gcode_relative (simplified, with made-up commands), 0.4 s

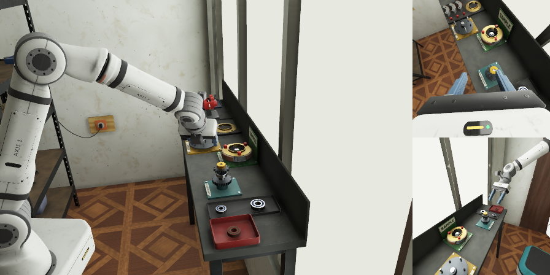R 498 400 208, 7 64 -77, 99 -11 0, 66. Camera 635 -608 700, -11 90 -43, 99 10 -5

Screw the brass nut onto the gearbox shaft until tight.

M2
